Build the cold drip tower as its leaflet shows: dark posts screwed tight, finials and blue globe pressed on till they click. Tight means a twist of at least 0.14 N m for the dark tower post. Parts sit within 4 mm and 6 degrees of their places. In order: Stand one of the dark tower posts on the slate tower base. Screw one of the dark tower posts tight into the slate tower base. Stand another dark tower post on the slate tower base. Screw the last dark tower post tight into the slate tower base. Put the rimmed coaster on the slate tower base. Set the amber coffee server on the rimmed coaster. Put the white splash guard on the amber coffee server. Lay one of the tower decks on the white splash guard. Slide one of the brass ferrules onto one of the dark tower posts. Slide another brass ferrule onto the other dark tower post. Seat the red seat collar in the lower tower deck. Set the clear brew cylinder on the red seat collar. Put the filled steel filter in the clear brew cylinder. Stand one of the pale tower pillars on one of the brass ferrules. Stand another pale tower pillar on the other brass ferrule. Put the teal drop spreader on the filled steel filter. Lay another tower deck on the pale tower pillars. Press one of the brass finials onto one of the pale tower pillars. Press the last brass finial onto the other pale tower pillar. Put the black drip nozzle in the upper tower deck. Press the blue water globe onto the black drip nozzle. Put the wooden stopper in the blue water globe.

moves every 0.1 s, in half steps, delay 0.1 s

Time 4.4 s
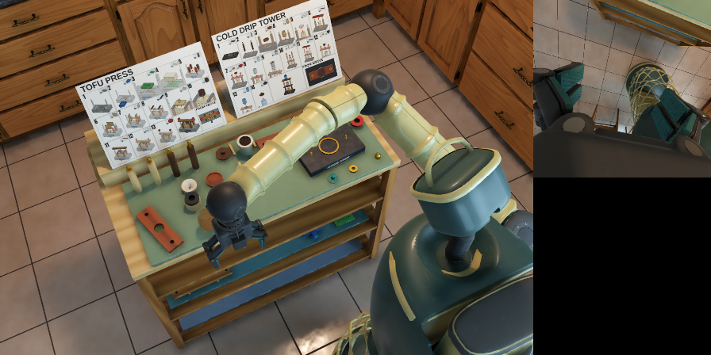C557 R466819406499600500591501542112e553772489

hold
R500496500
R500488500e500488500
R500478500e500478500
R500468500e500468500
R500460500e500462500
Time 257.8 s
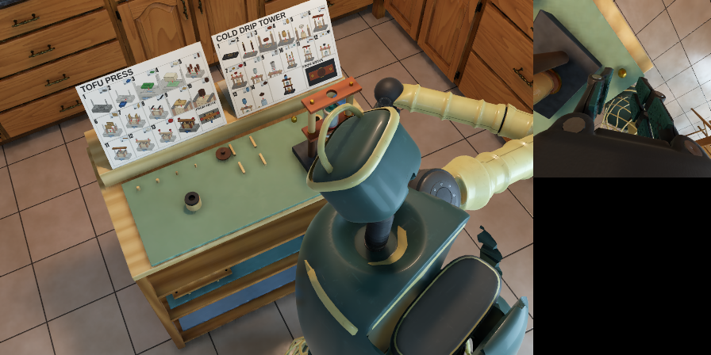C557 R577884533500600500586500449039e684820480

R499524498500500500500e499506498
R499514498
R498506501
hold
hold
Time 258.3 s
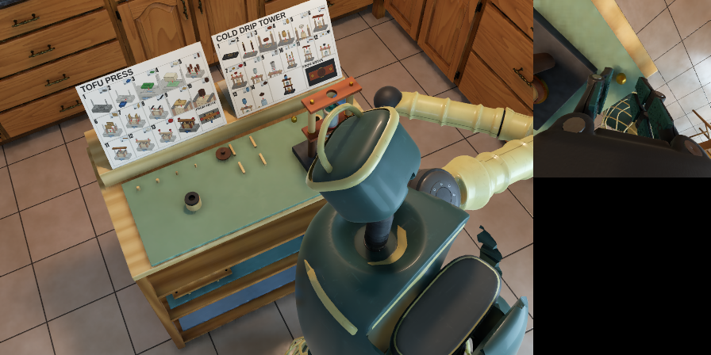C557 R577890533500600500586500449039e684821480

hold
R497512499
R497528497
R497536499
R497536499
R499528498
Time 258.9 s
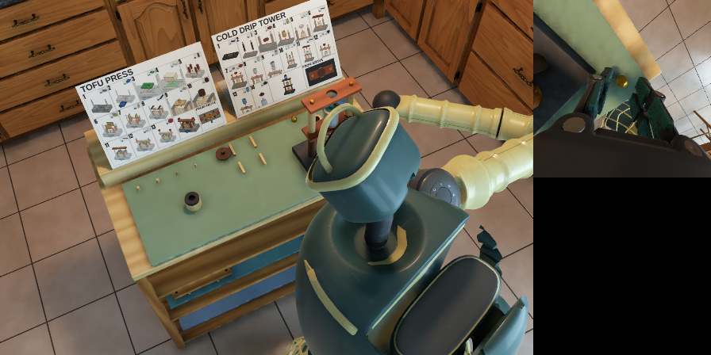C557 R576896532501600500586499449039e683820482

R499518498e497508499
R500508500
R500504500
R499502498
hold
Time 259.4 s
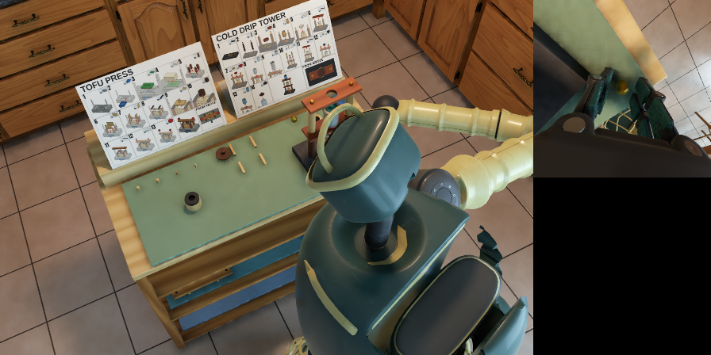C557 R576900532500600500586499449039e683821482

hold
R500498500500500500468
hold
hold
hold
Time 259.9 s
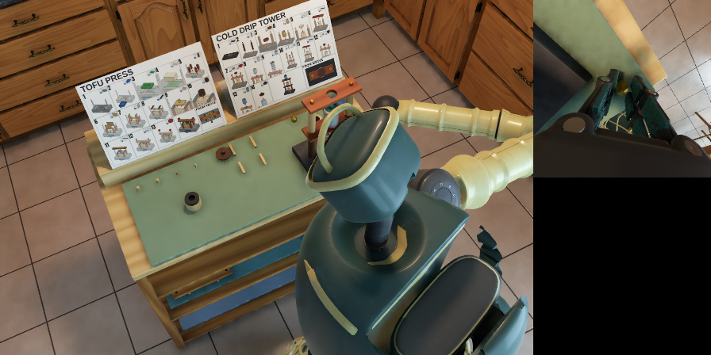C557 R576900532500600500586500449017e683821482

hold
hold
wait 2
R499482498
R497460499
R497432499
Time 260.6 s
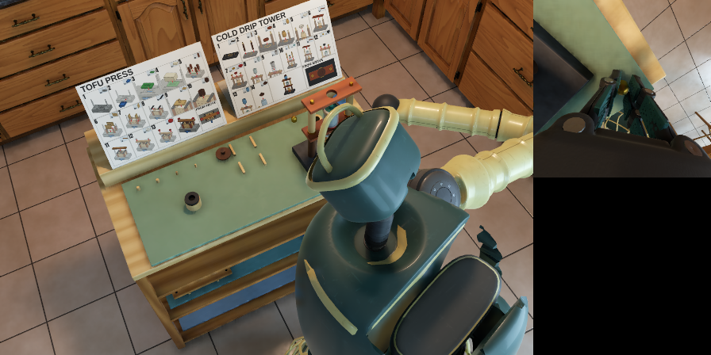C557 R576896532500600500586500449016e684820481

R496410501500498500500e502500495
R492398503e499500503
R491392505499498498500e495492515
R490392508499496498500e490484525
R486392509499494498500e488482532
